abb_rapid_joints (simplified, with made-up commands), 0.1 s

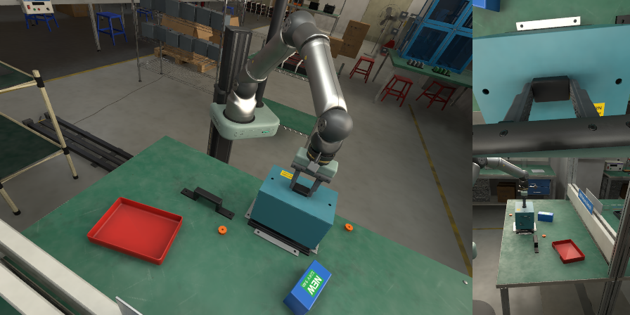R joints -5 35 -15 84 10 62 36, 619 -51 193, 0 0 -100, -74 -67 0, 48. Torso joints 511. Base. Camera 949 -491 662, -67 39 -63, 37 91 17
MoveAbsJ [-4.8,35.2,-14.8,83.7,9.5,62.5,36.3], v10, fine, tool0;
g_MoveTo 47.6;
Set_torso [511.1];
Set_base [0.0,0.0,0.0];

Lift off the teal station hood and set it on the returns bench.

MoveAbsJ [-4.9,34.6,-14.9,83.1,9.4,63.7,36.4], v30, fine, tool0;
g_MoveTo 37.4;
